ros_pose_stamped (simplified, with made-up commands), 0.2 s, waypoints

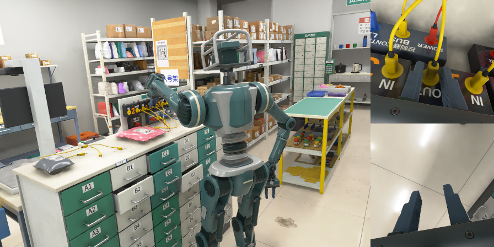R 93 -379 584, -1 -1 -100, 44 90 -1, 34. L 675 154 1191, 36 17 -92, -41 91 1, 26. Base. Camera -1089 857 1515, 85 -46 -24, -49 -87 -6
right_pose: {position: {x: 0.0926, y: -0.3786, z: 0.5836}, orientation: {x: -0.228, y: -0.974, z: 0.004, w: 0.003}}
right_gripper: {position: 0.0336}
left_pose: {position: {x: 0.6751, y: 0.1541, z: 1.1909}, orientation: {x: -0.204, y: 0.957, z: 0.046, w: 0.199}}
left_gripper: {position: 0.0258}
base: {forward: 0.0000, left: 0.0000, turn_left: 0.000}

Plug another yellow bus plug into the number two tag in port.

left_pose: {position: {x: 0.6658, y: 0.1494, z: 1.2059}, orientation: {x: -0.208, y: 0.956, z: 0.047, w: 0.199}}
base: {forward: 0.0001, left: 0.0000, turn_left: 0.000}
